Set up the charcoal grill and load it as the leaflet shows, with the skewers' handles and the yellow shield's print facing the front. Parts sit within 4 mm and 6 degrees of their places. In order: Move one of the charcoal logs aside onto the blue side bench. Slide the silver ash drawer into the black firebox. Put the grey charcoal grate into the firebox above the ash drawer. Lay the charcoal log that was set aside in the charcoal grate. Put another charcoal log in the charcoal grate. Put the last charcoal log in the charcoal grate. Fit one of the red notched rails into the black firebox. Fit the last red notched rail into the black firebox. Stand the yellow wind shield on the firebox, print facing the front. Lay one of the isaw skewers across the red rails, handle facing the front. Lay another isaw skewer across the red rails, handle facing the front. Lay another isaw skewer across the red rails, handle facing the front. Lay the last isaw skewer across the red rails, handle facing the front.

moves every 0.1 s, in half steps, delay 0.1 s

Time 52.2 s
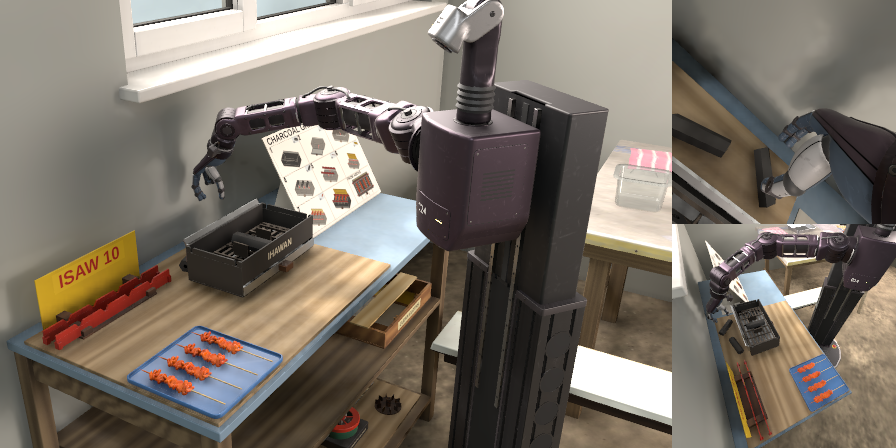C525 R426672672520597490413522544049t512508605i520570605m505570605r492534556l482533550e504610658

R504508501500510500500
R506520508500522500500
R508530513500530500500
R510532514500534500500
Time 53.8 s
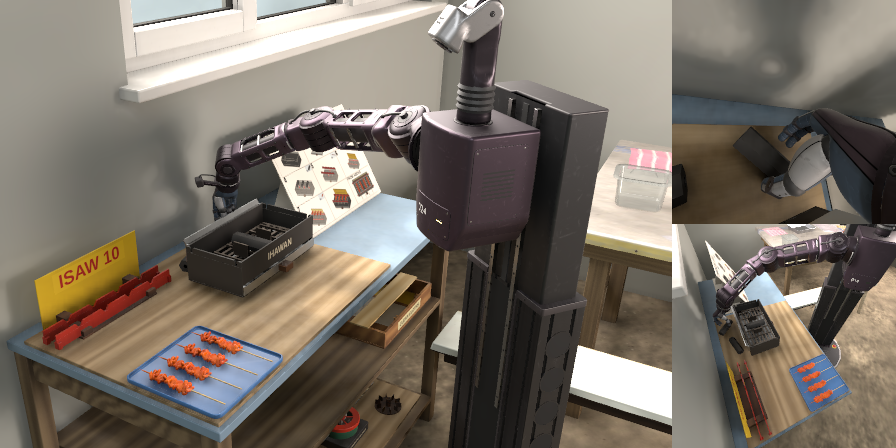C525 R431697681507597478468523592049t512508605i520570605m505570605r492534556l482533550e496621651

R501520498
hold
hold
Rt500505500i500494500m500494500
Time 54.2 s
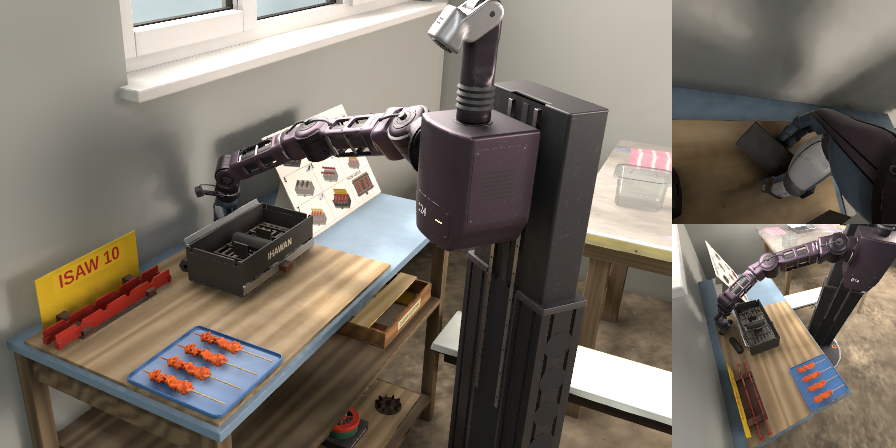C525 R431702681507597478469523592049t512508605i520570605m505570605r492534556l482533550e494625648

Rt500511500i500488500m500488500
Rt500511500i500488500m500488500
Rt500510500i500495500m500495500
Rt501500500
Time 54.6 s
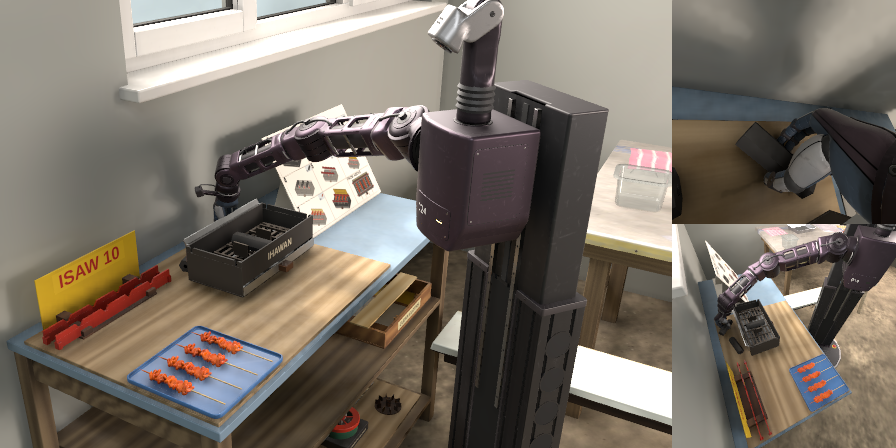C525 R431702681507597478469523592031t512516605i520560605m505560605r492534556l482533550e494625648

Rt501504499i500498499m500498499r500500499
Rt501508498i499494499m500495499r500500498l500500498
Rt501512497i499493499m500494498r500500497
Rl501500498
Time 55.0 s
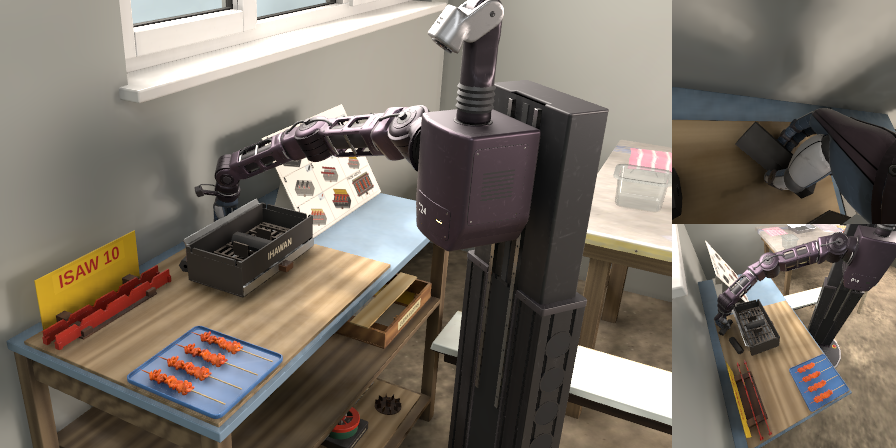C525 R431702681507597478469523592029t513517605i520559605m505559605r492534555l482533549e494625648

Rt501513497i500493498m500493498r500500498l501500498
Rr500500498
Rr500500498l500500498
Rr500500498l500500498
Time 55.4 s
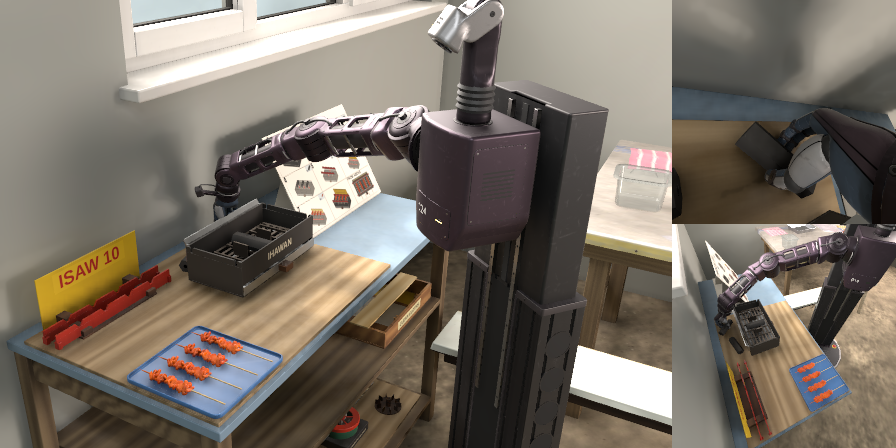C525 R431702681507597478469523592028t513518604i520558605m505558605r492533552l483533547e494625648

hold
R503488497502494501500t500513497i499494499r500500498l500501498
R501470496502482501500
R503450499502472501500
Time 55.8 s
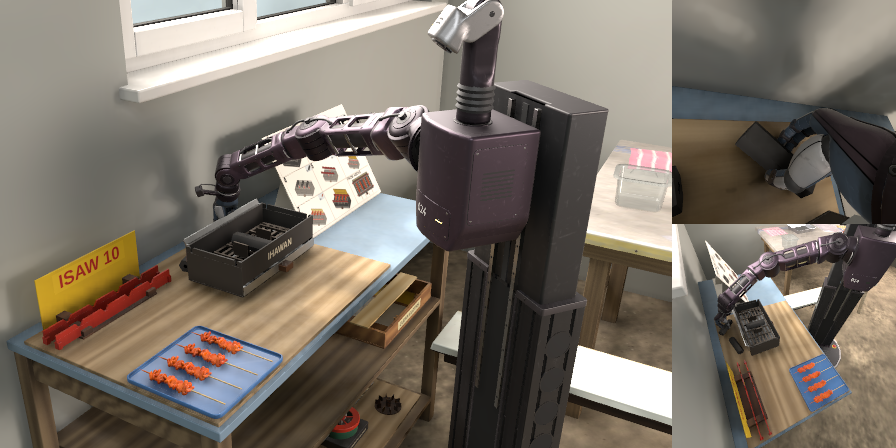C525 R431701681507598479467522592028t512518604i520558605m505558605r492533550l482533544e494625648

R503436499504464501500r500501499l500501499
R503430497504460501500
R499430496503458503500
R501432496501458503500
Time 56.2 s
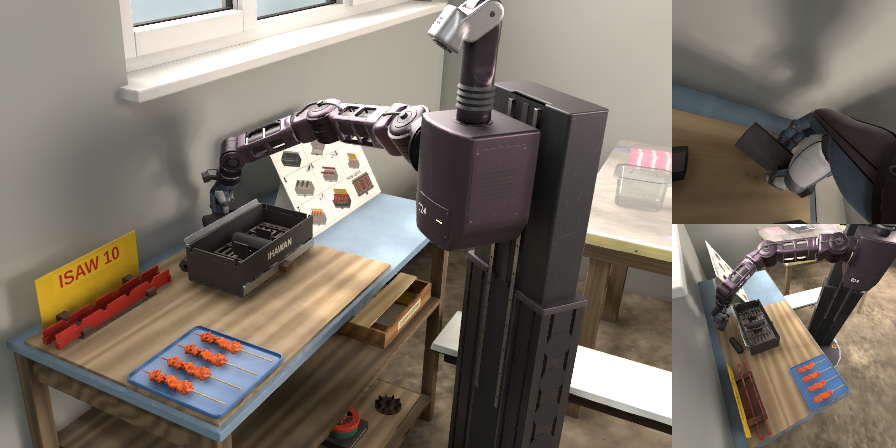C525 R431689681511598484445520581027t512518604i520558605m506558605r492534548l482534543e500617655

R501434496501458503500r500501499l500501500
R503436492501458503500
R503442486503458503500
R506450477501458503500
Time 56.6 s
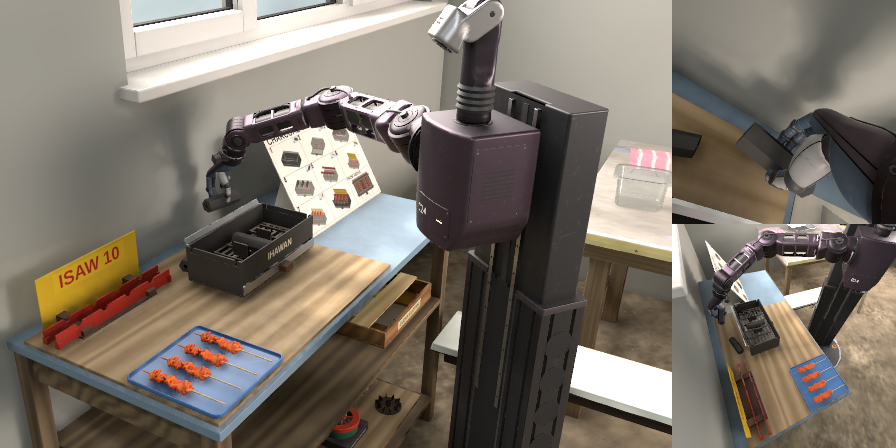C525 R431676680514598489423518562027t512518604i520558605m506558605r492535548l482535543e507610660

R507458468501458503500t501513497r499501499
R509468461501458503500
R512478453501458503500
R513488445501458503500
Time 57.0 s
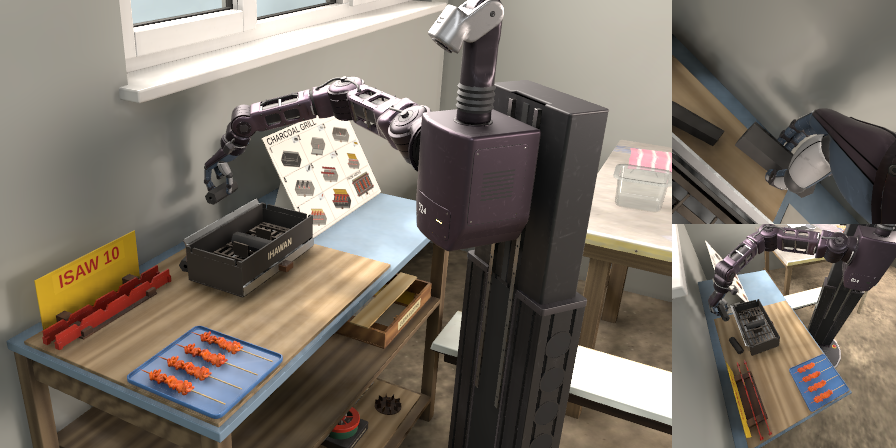C525 R432669674514599495408515537027t512518604i520558605m506558605r491536547l482535543e512605663

R513494439501458504500
R516500436499458504500
R517502434499458502500
R517500432499460502500
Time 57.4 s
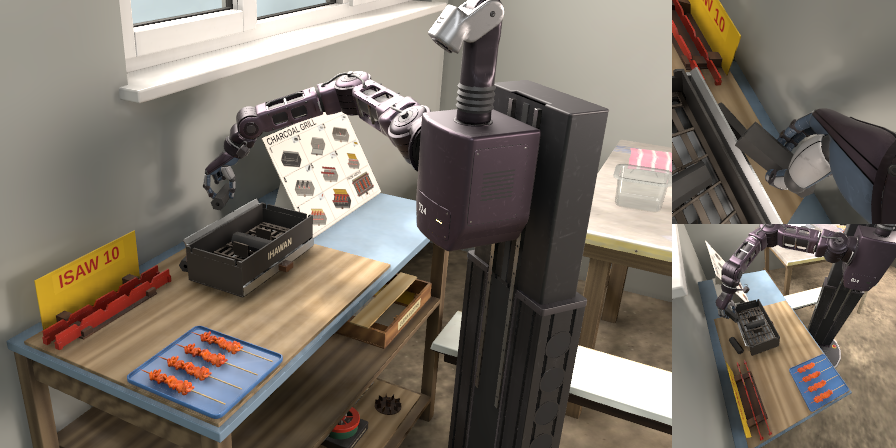C525 R435668663513599499401513509027t512518604i520558605m506558605r491536547l482535543e516602665

R515500431499460504500e507502505
R515500431499458504500e505506504
R515500433499458504500
R517500434499458502500
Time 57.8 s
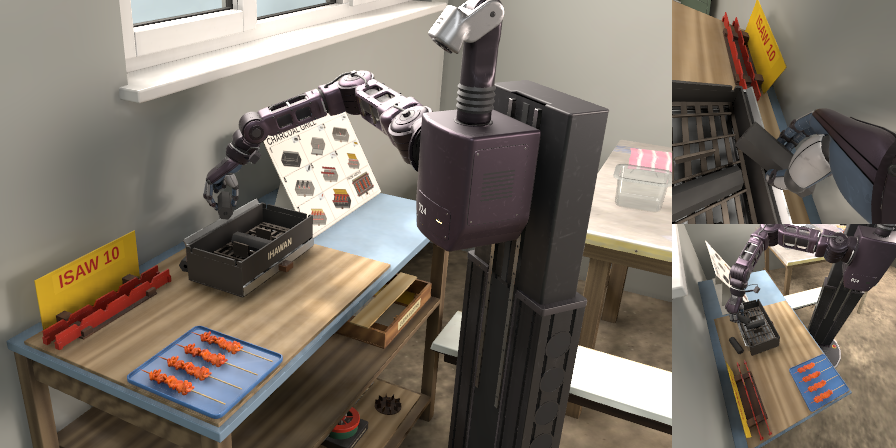C525 R437668650510599502403510480027t512518604i520558605m506558605r491536547l482535543e518602665

R517502434499458502500
R515502431499458504500
R515502431497458503500
R516504436497458503500
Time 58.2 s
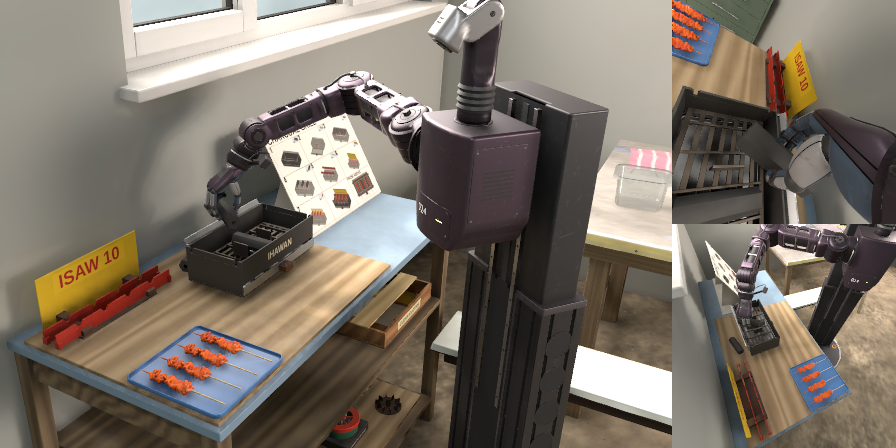C525 R440669637507600505412508453027t512518604i520558605m506558605r491536547l482535543e517602665

R513508443497458501500t502512498
R512518453497460501500
R509528461497460501500
R508538471497460503500
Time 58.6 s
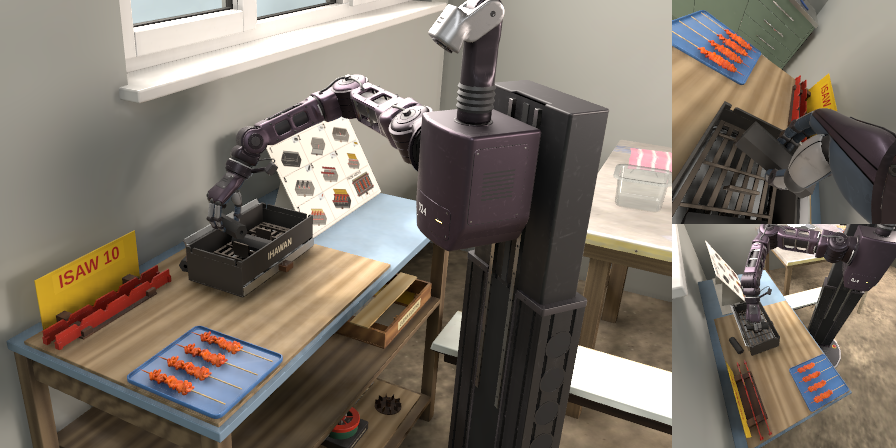C525 R443672626505600504429506430028t513518605i520558605m505558605r491536547l482535543e515604664

R504542482497462503500
R503542491497468501500
R502534494499476502500
R501520498499484502500
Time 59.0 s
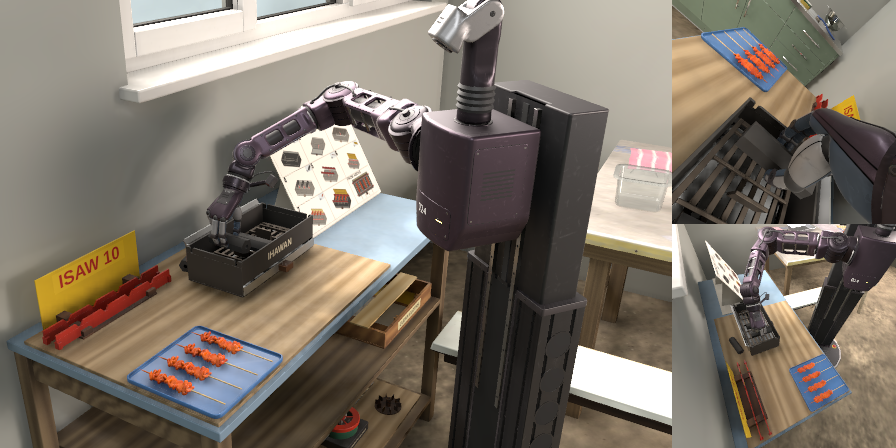C525 R443680623502600503448504415028t513518605i520558605m505558605r491536547l482535543e510608662

R501508498
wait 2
R503498499
R503500499
R502514501
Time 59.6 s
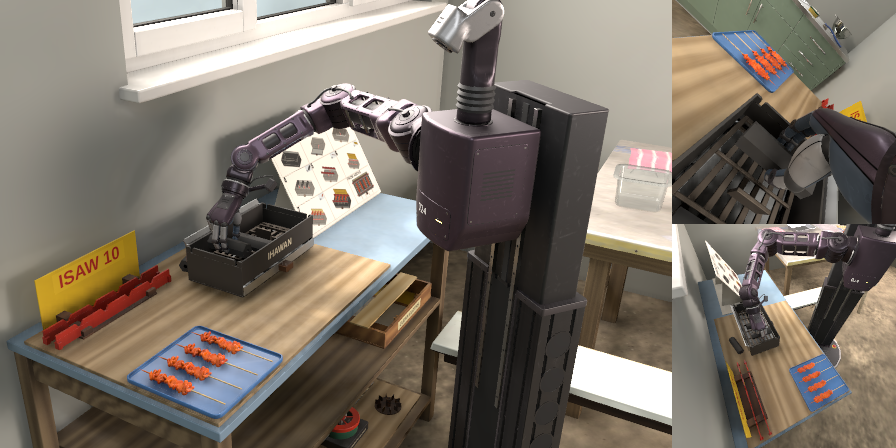C525 R443682623501600503452503412028t513518605i520558605m505558605r491536547l482535543e508609661

R501530503503498499500t500513497
R501536503
R500530500t500510498i499495499m500496499
R503518499t500503500i500498500m500498500
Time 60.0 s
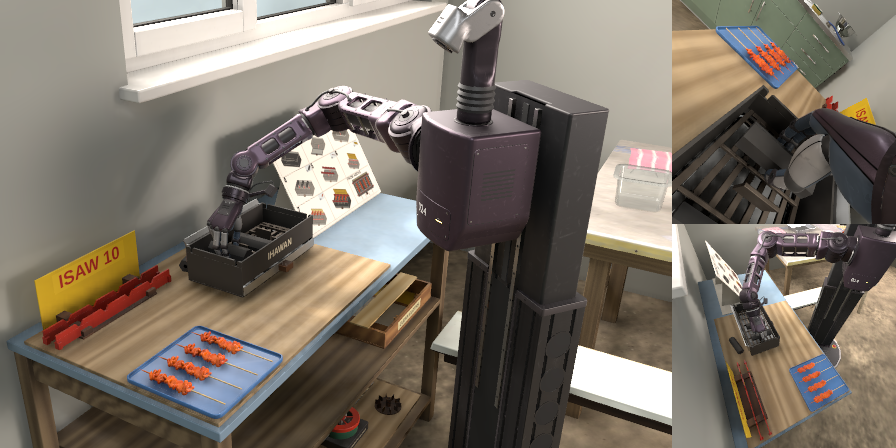C525 R443687624502600504453504412028t513518605i520558605m505558605r491536547l482535543e507611660

Rt501499500i500501500m500501500
Rt501497500i500503500m500503500
Rt501496500i500504500m500504500
Rt500497500
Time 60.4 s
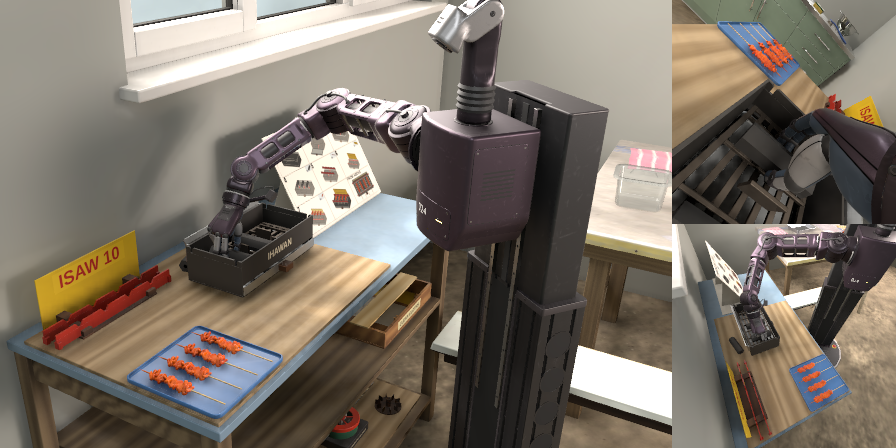C525 R444690624502600504453504412031t513516605i520560605m506559605r491536547l482535543e506612660

Rt500499500
hold
hold
hold
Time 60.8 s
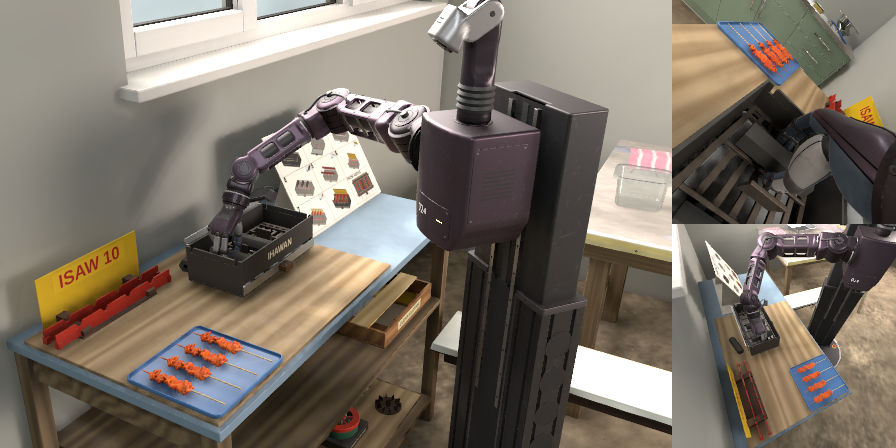C525 R444690624502600504453504412036t513513605i520563605m506562606r491536547l482535543e506612660

hold
R501468498
R500436500500502500500t500495500i500506500m500506500r500500501l500500501
R495408509502510501500t500494500i500507500m500508500r500499503l500498502
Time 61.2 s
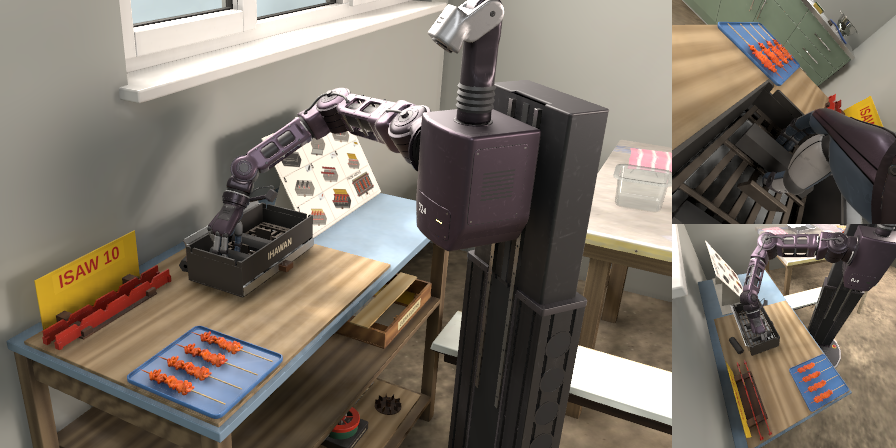C525 R444688624502600504453504412036t513514605i520563605m506563605r491536547l482535543e507611660

R489404519503520497500i500506500l501498505
R477430541508538494500t499498500r500499505l500499503
R466468560510552491500
R460494571512560489500r500500503l500500501
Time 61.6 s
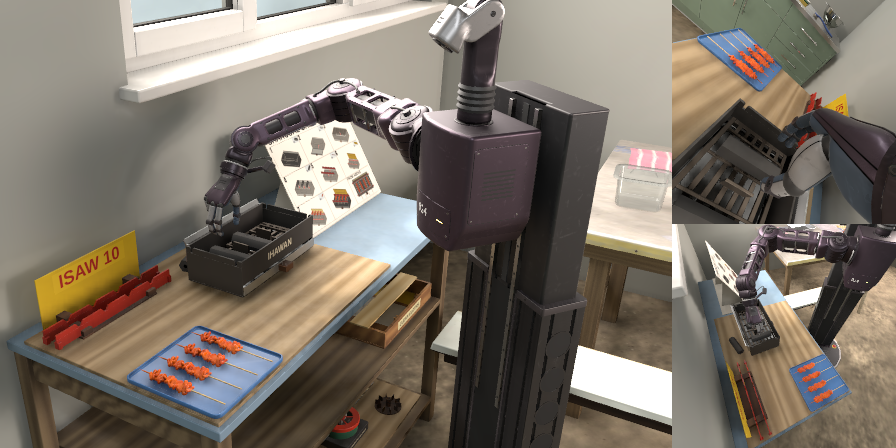C525 R441671628504600506442507419049t513508605i520569605m506570606r491535551l482534547e511606663

R458500572510562489500
R460502573511564487500r500500502l501500501
R460502573509564486500l501500501
R460502573507564486500l500500501
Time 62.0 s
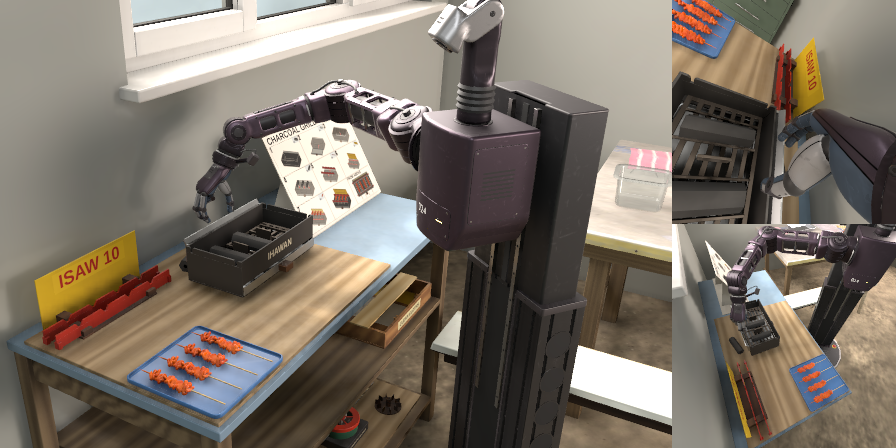C525 R434670643516598509415518451049t512508605i520570605m506570606r491534554l482534548e509607662

R460502573505564485500l500500501
R460502573505562485500
R462504572503560486500
R469504559502550488500
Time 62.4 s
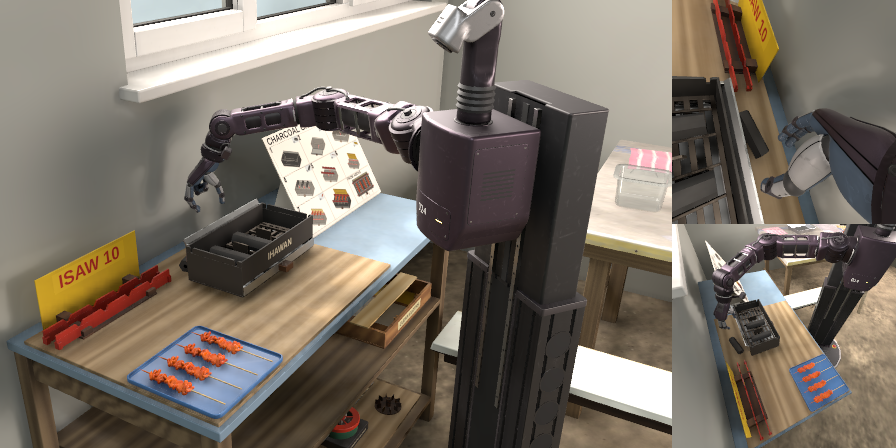C525 R426671658529596502405529492049t512508605i520570605m506570606r491534555l482534549e501611656

R475502546501538490500r500499501
R487500525500522494500
hold
hold
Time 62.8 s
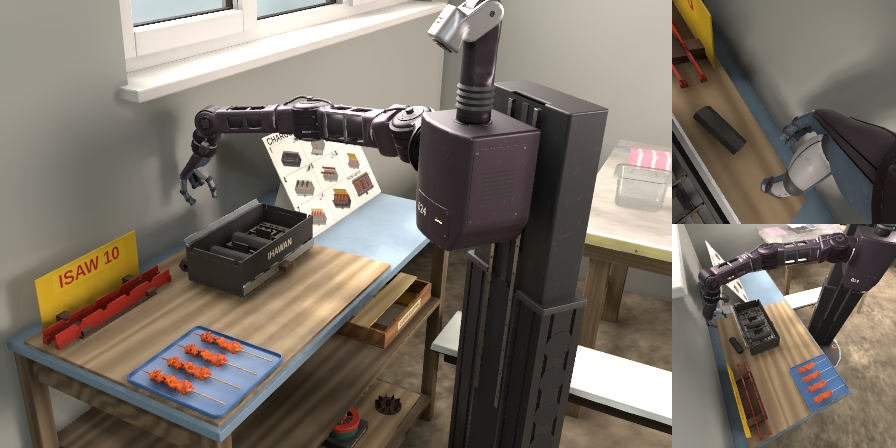C525 R421671668535593492409536519049t512508605i520570605m506570606r491534556l482534549e490614647

R503498497502500501500
hold
hold
hold
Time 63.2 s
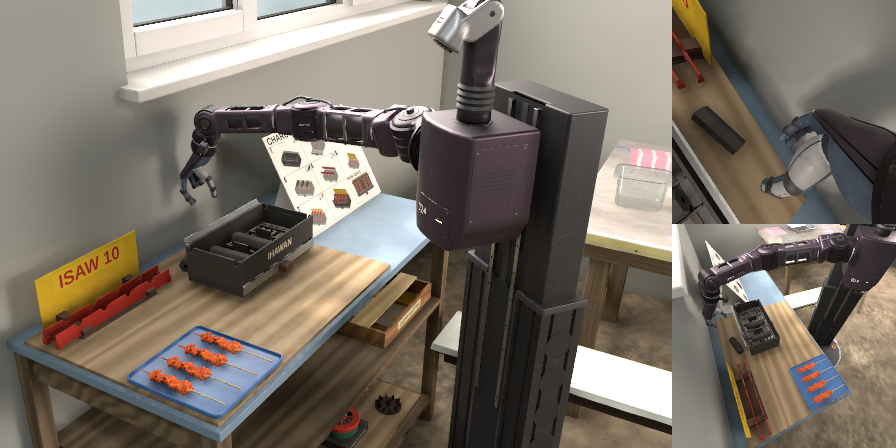C525 R421671668535593492409536520049t512508605i520570605m506570606r491533556l482534549e490614647

B503503499
B513511496
R501498496 B525521492
B536529489
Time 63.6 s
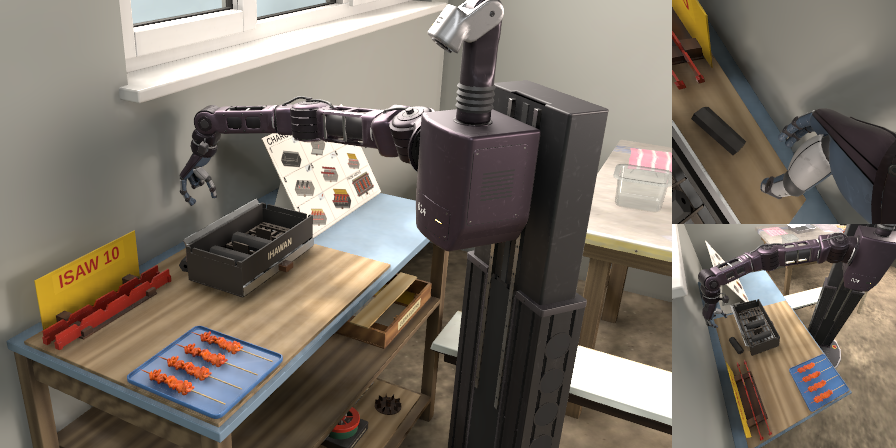C525 R421671667535593492409536520049t512508605i520570605m506570606r491533556l482534549e489614645

B541533487
B540532487
B533527490
B521517494
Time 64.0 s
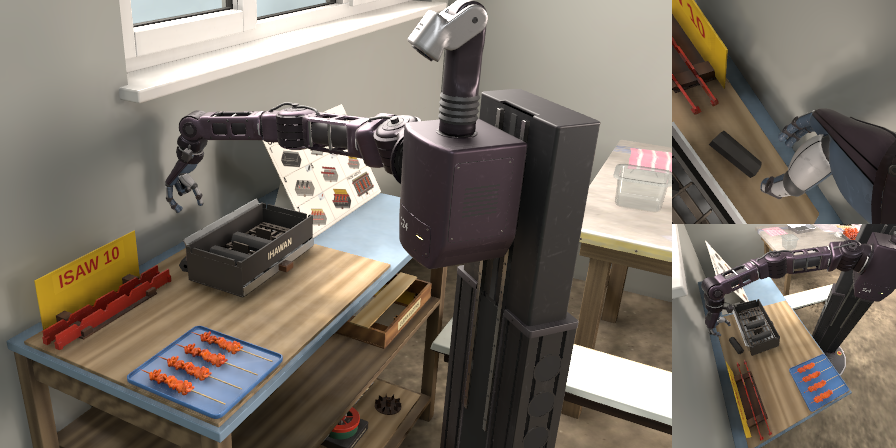C525 R414671653535593492410536523049t512508605i520570605m506570606r491533556l482534549e482614630

hold
hold
hold
R503498497
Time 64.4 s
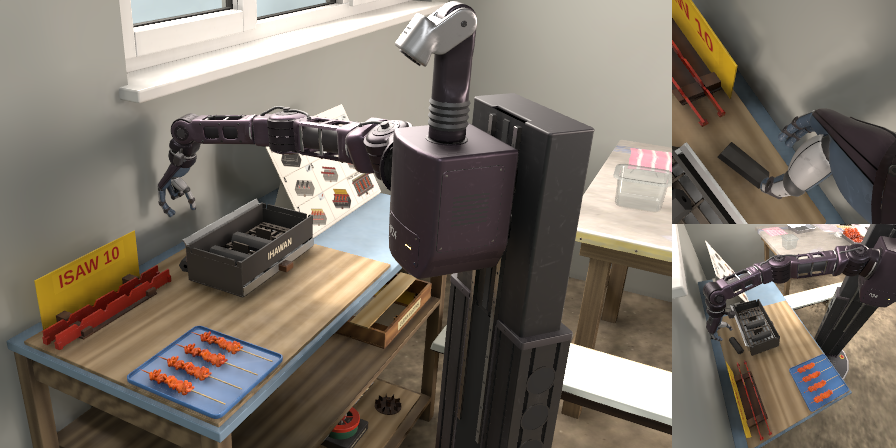C525 R412671650535593491410536524049t512508605i520570605m506570606r491533556l482534549e480614625

hold
hold
hold
hold
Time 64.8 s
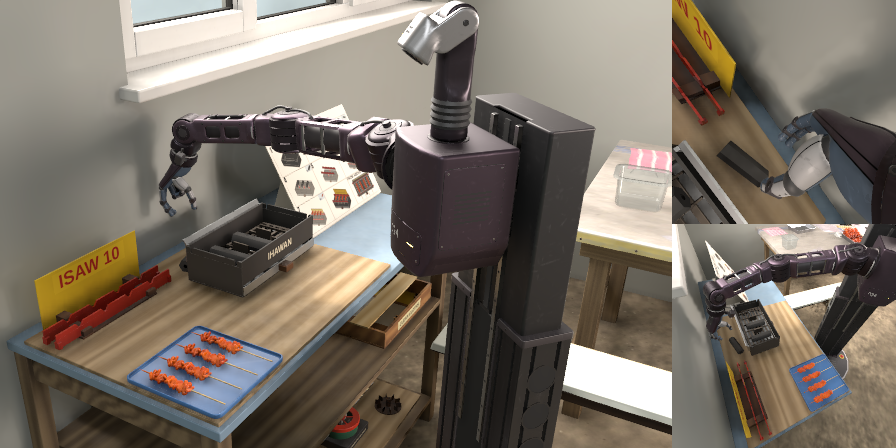C525 R412671649535593491410536524049t512508605i520570605m506570606r491533556l482534549e480614625

R508520496
R511544493
R516570491
R517580489
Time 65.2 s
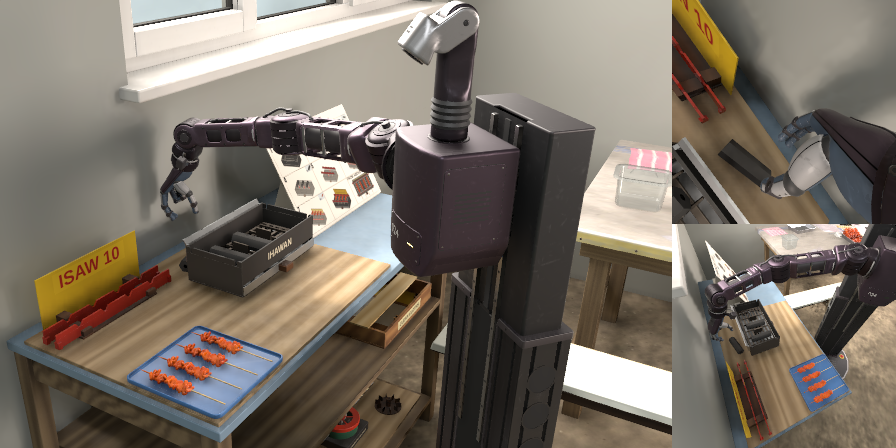C525 R413675649535593491410536524049t512508605i520570605m506570606r491533556l482534549e480616625

R517580489
R516570491
R513560492
R513554492499502502500
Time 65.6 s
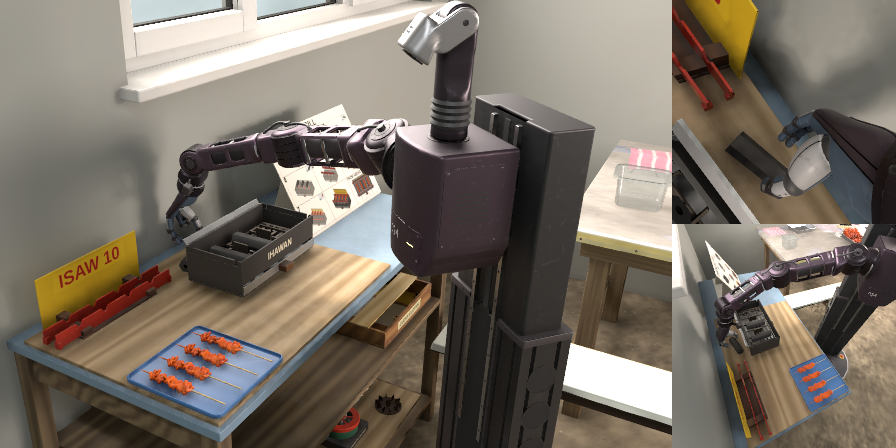C525 R415691648535593491410536524049t512508605i520570605m506570606r491533556l482534549e481622624

R511544491
R510532495
R506518496
hold
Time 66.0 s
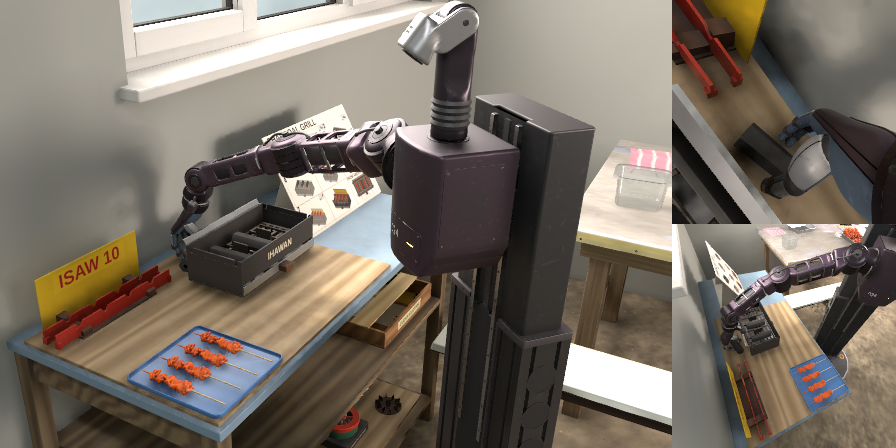C525 R417700647534593490410536525049t512508605i520570605m506570606r491533556l482534549e481627623

hold
Rt500505500i500494500m500494500l501499501
Rt500511500i500488500m500488500
Rt500511500i500488500m500488500
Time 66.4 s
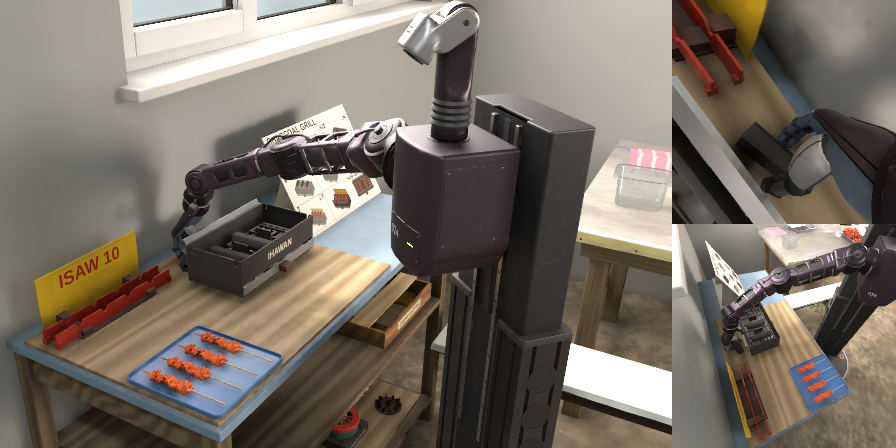C525 R417702647534594490410535525043t512510605i520566605m506567605r491533556l482533550e481628622

Rt500511500i500494500m500494500
Rt500501500i500500499m500496500
Rt501503499i500497499m500498499r500501499
Rt501508498i499494499m499495498r500500498l500500498
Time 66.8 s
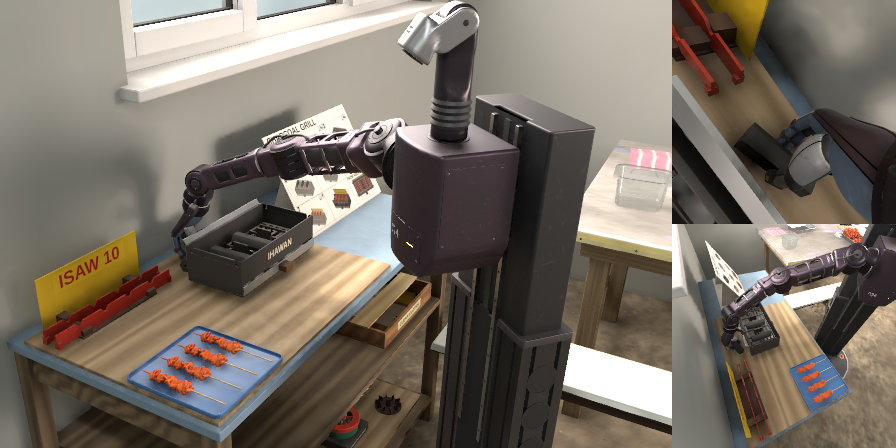C525 R417702647534593490410536525029t512517605i520559605m506559606r491533556l482533550e481628622

Rt501513497i499493499m499495498r500500497
Rt501512497l501500498
Rt501513497i499492498m500493498r500500497l501500498
hold
Rr500500498l500500498
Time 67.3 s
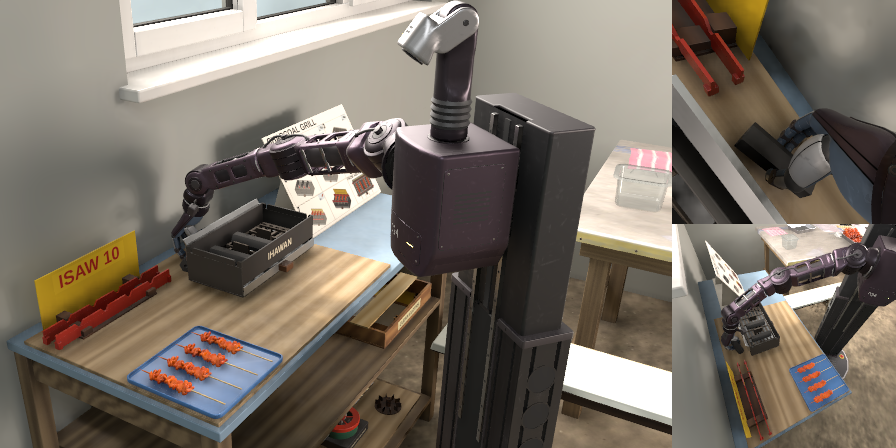C525 R417702647534593490410536525027t513518604i520558605m505558605r492533552l483533547e481628622

Rm500494498r500500498l500500498
hold
Rr500500498l500501498
hold
R503496497
Rr500501499l500501499
hold
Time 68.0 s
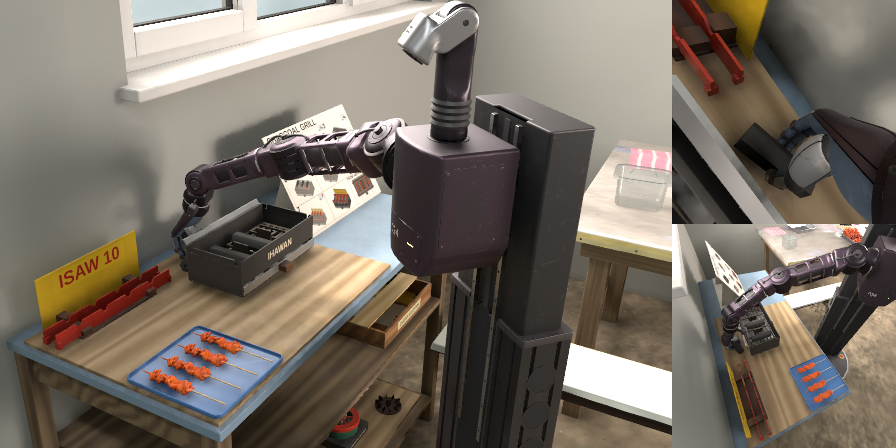C525 R417702647534593490410536525027t513518604i520558605m505558605r492533549l482534544e481628623

R503496497
hold
Rt500513497r500501499l500501499
R500486500500506500500
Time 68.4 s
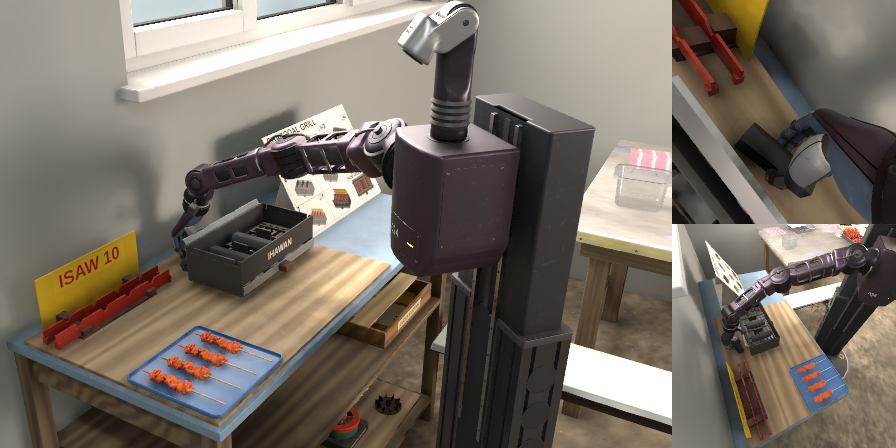C525 R418701647534593490410536525027t512518604i520558605m505558605r492534548l482535543e482627623

R497466501501516503500
R494444504503528503500
R491428507502536505500r500501499
R489420509502540505500
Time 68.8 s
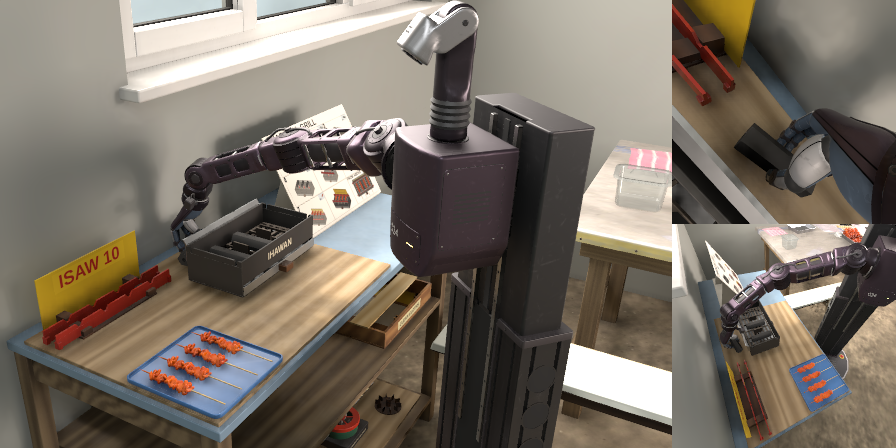C525 R417696647532594488412534534027t512518604i520558605m505558605r492535547l482536542e484624626

R489418509502540505500
R491422507502540505500
R495426507502542505500
R506434508503542503500
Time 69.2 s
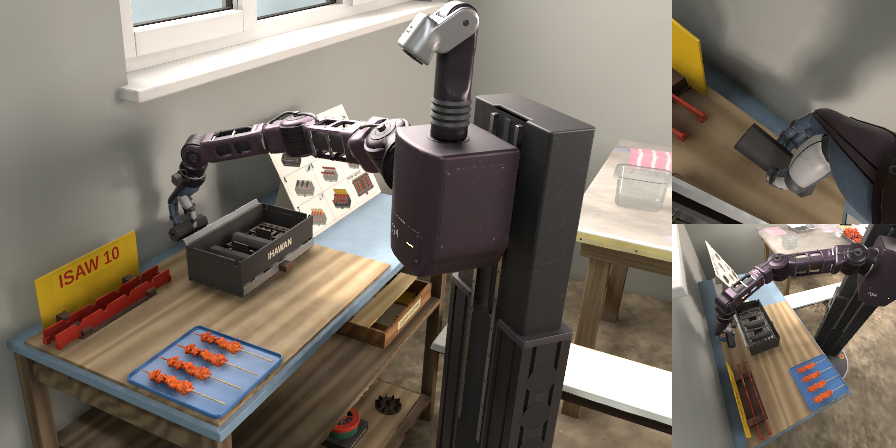C525 R414681649525595482424531557027t512518604i520557605m505558605r492536547l482536542e486617630

R518446510505542504500
R532460511505540504500
R546472514505540504500
R560484517503540503500
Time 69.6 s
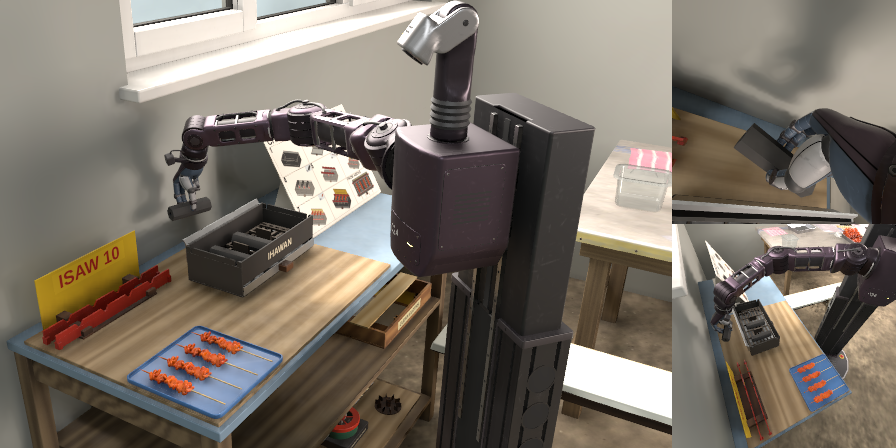C525 R416670651516596479443527577027t512518604i520557605m505558605r492536547l482536542e490612634

R571492516503542503500
R577498516504542501500
R579502517504542499500t502513498
R579502517504540499500e550474520
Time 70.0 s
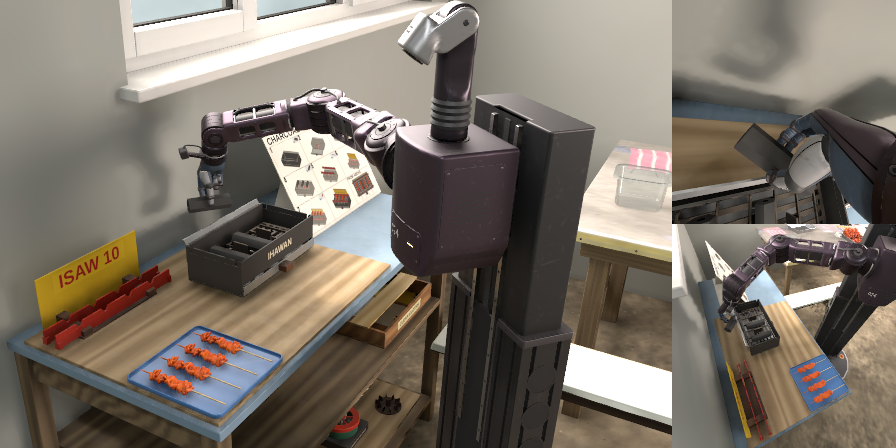C525 R429668655507597478466523591027t512518604i520557605m505558605r492536547l482536542e501606640

R579502517504540499500e549478517
R577500516506540502500
R576500518506542500500
R578502519504542499500e534464506
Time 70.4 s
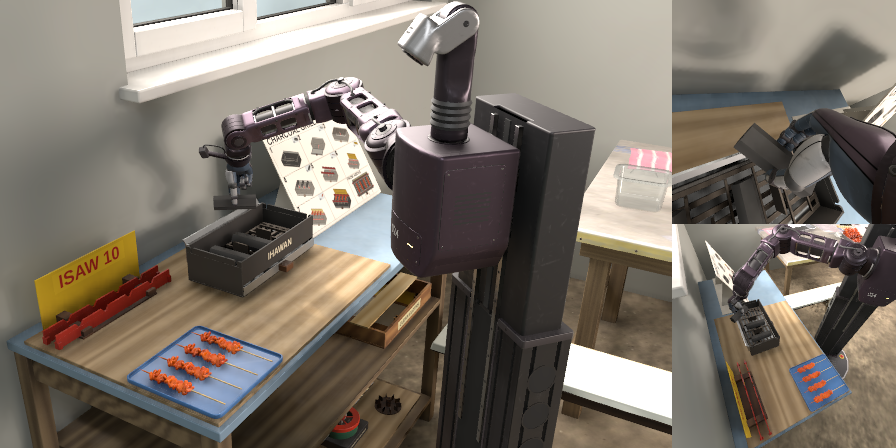C525 R445669658501598480493520598027t512518605i520557605m505558605r492536547l482536542e512600643

R577504516505540498500e525456500
R571508514507540498500e516456497
R562518511510540497500e496470494
R546532508510538495500e481486493
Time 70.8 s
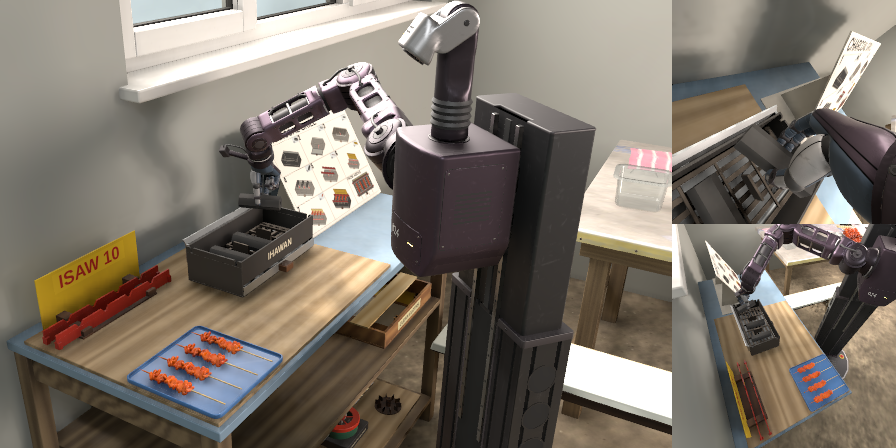C525 R460670662496599485521515597027t512518605i520557605m505558605r492536547l482536542e518592644

R530546504513534494500e464510494
R515548501513528494500e463528496
R507542498510520495500e465534496
R503526497506512496500
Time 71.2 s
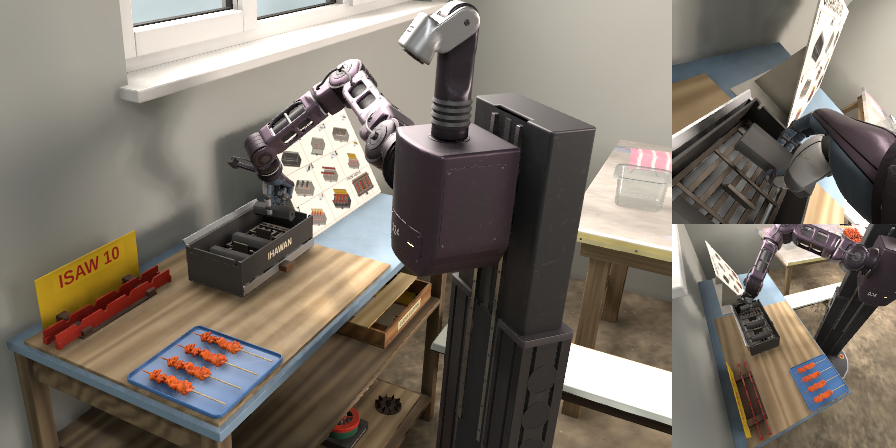C525 R467678664497600494544507590027t512518605i520557605m505558605r492536547l482536542e512592643

R501510496
hold
hold
hold
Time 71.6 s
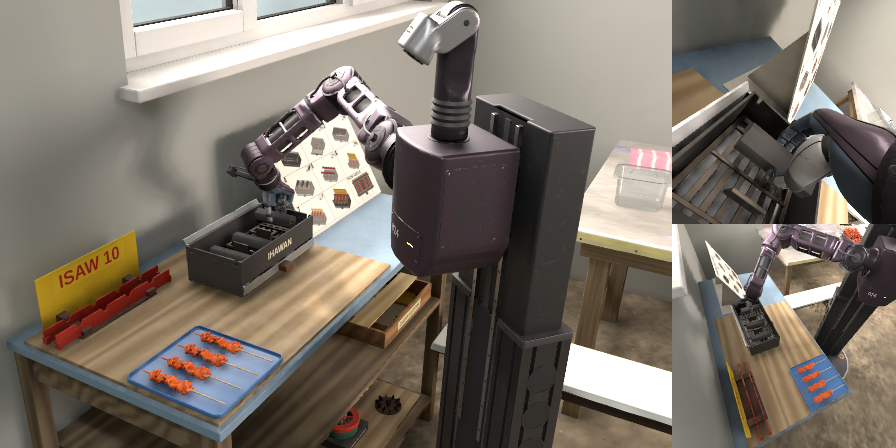C525 R467681664499600497548504587027t512518605i520557605m505558605r492536547l482536542e510595642

hold
R498500499
R496500499
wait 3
R501516498502502501500
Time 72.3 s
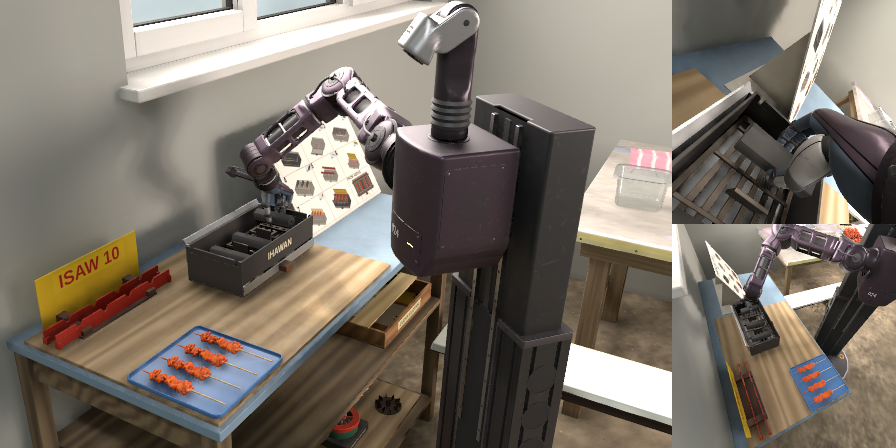C525 R466682664499600497548504587027t512518605i520557605m505558605r492536547l482536542e510596642

R498532499
R498538499
R499530497t501510498i500495499m500495499
R501518498t500503500i500498500m500498500
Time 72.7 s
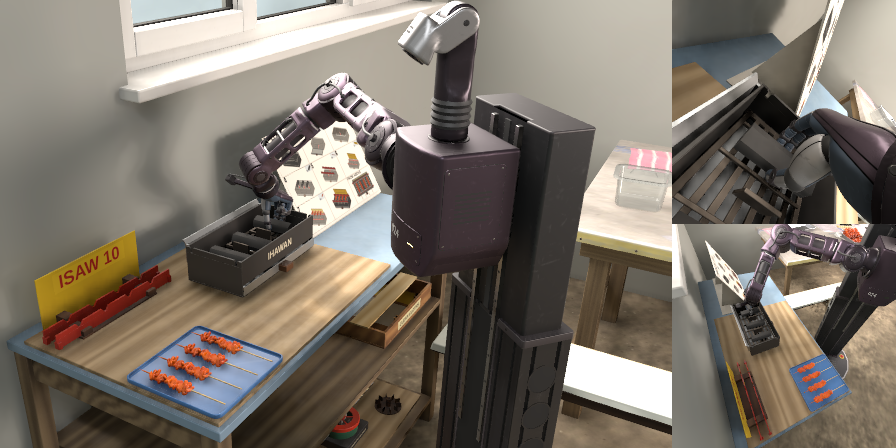C525 R466688665498600497549503587027t512518605i520557605m505558605r492536547l482536542e508599642

Rt500499500i500501500m500501500
R501500498t500497500i500503500m500503500
Rt500496500i500505500m500505500
hold
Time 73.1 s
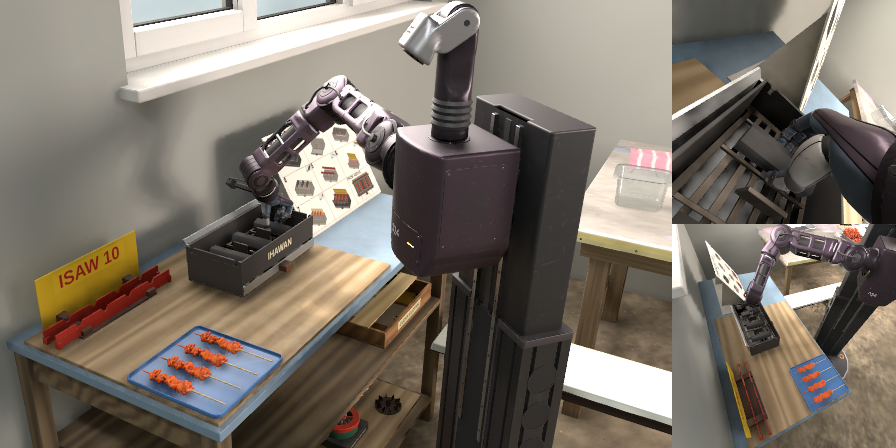C525 R466689664498600497549503587032t512515605i520560605m506560606r492536547l482536542e507601642

Rm500503500r500500501l500500501
hold
hold
hold
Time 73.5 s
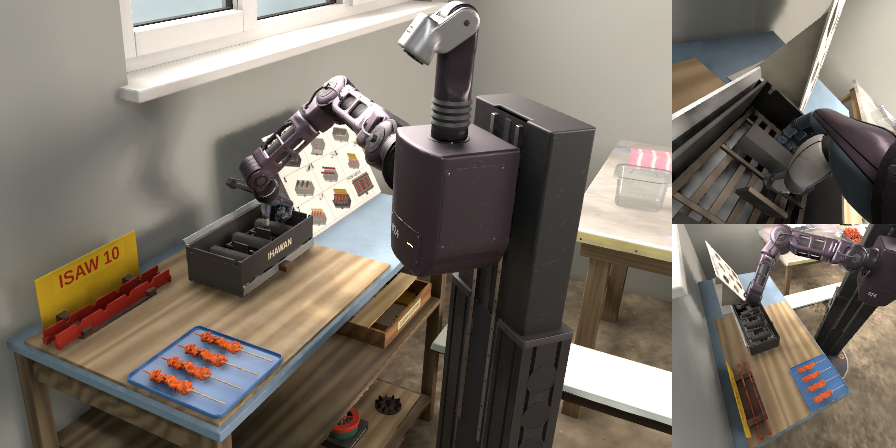C525 R466689664498600497549503587038t512513605i520563605m506564606r492536548l481536543e507601642

R501470498497496503500
R499442497492490504500t501509500i500494500m500493500r500498508l501497507
R489424490490474505500t501504499i500499500m500498499
R476430479490458503500t501509498i499496499m500496498r500499505l501498504
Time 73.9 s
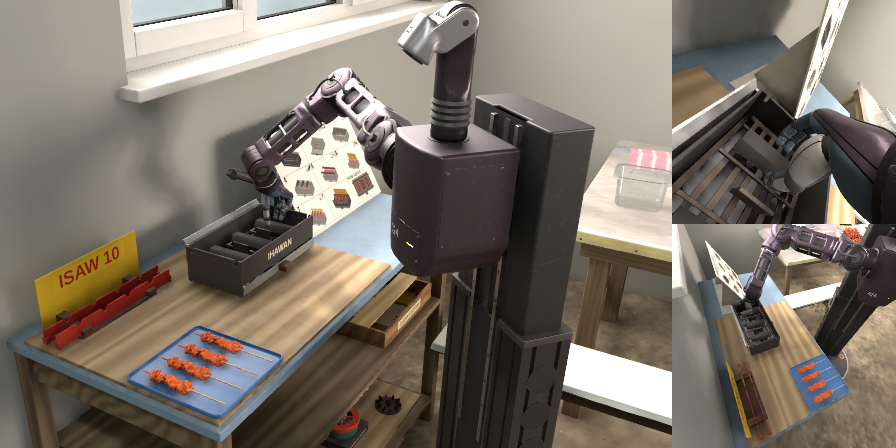C525 R466682664497600494545507589031t512517605i520560605m506560606r492534552l482533547e509596642

R462450470493444502500t500506500i500495500m500495500r500500502l500500502
R454474463496438501500t500503500i500495500m500496501
R451488460497436501500t500503501m500496501
R449490459497436501500t500501500m500499500
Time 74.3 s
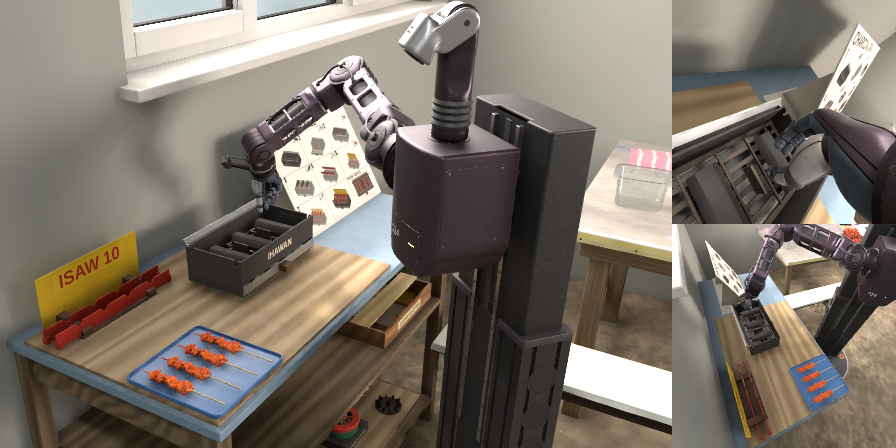C525 R458674658499599489508511599021t513522605i520556605m506556605r492534555l482533550e513590642

R446490454498436499500t500506499i500497500m500497499r500500499l500500499
R442492448500436500500t500503499i500499500m500498499r499500500l500500499
R436494440501436503500t500506498i500497499m500496499r500500499
R430496433501438503500t500501500i500499500m500499500r500500501
